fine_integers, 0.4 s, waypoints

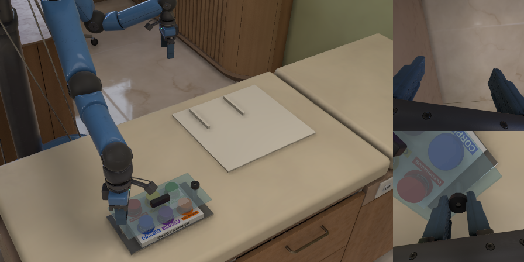R 150 -852 859, 0 0 -100, -30 -95 0, 25. L 529 67 816, 0 0 -100, 0 100 0, 94. Base. Camera 30 -1774 1925, 26 73 -63, 95 -30 4
15015,-85169,85933,31030,-4834,19,2520,52919,6722,81580,1,-31415,-7,9400,0,0,0

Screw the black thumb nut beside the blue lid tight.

15080,-85158,85955,25824,-17866,9,1707,52886,6717,81583,0,-31414,-2,9400,-23,-16,-2
